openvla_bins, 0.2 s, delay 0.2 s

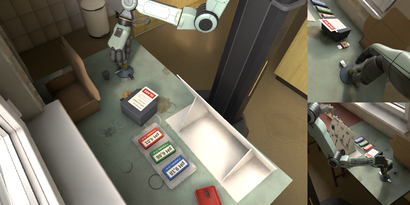R -148 -211 1120, 1 60 80, -50 69 -52, 38, tips 19 28 148, 30 84 150, 8 85 150, -13 48 79. Camera 855, 0 -60 -80

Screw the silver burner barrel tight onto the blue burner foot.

128 128 127 127 92 84 83 128 128 128 128 128 128 128 128 128 128 128 128
